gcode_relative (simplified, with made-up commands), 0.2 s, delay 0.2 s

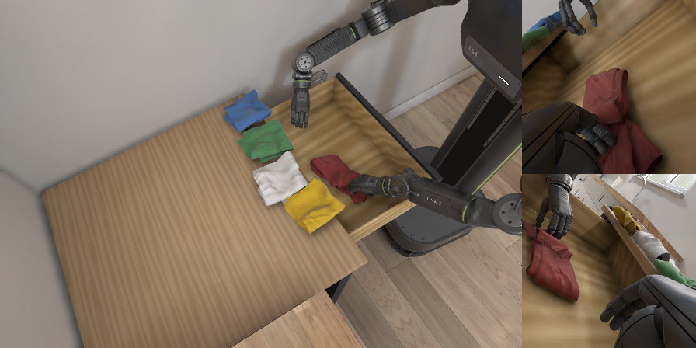R 512 -272 760, 12 21 -97, 46 86 24, 29, tips 13 19 105, 18 60 106, 3 60 105, -10 61 102, -23 62 92. L 432 23 680, 5 -7 -100, -56 83 -9, 36, tips 12 -15 104, 18 -63 106, 3 -63 105, -11 -64 102, -23 -65 92. Base. Camera 873 429 1802, -11 -48 -87, -92 38 -9

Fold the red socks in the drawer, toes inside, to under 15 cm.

T1 G91 G1 X0.0 Y0.0 Z0.0 A0.0 B0.0 C0.0 S29.0
T2 G91 G1 X0.1 Y-0.8 Z-1.5 A0.0 B0.0 C0.0 S25.4
T2 M100 (thumb) -0.1 -4.8 -0.2
T2 M100 (index) 0.0 5.0 1.0
T2 M100 (middle) 0.0 4.0 0.0
T2 M100 (ring) 0.0 5.7 0.0
T2 M100 (little) 0.0 3.7 0.0
